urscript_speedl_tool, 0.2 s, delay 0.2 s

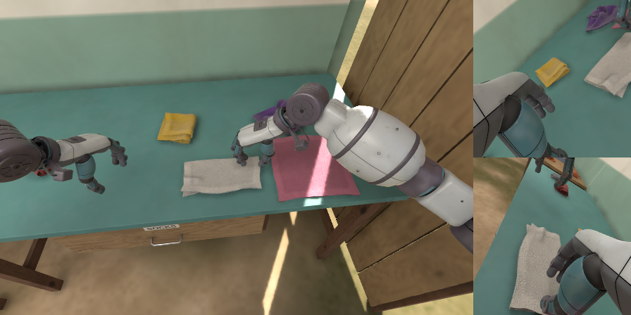R 49 566 434, 1 100 0, -97 1 23, 34, tips 21 31 153, 30 85 155, 6 85 154. L -342 519 355, 0 100 -1, -26 0 -96, 71, tips 21 -13 153, 30 -104 155, 6 -104 155. Base. Head -6 52. Camera 1451, 0 78 62, 100 0 0

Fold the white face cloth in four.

speedl(in_tool([-0.022, -0.004, 0.000, 0.00, 0.01, -0.41]), a=5) # right
rq_move(181) # right
set_thumb([0.000, 0.000, 0.000]) # right
set_index([0.000, 0.000, 0.000]) # right
set_middle([0.000, 0.000, 0.000]) # right
speedl(in_tool([-0.078, 0.022, -0.018, 0.03, -0.01, 0.04]), a=5) # left
rq_move(103) # left
set_thumb([0.000, 0.000, 0.000]) # left
set_index([0.000, 0.000, 0.000]) # left
set_middle([0.000, 0.000, 0.000]) # left
set_base([0.000, 0.000, 0.00])
set_head([0.00, 0.00])
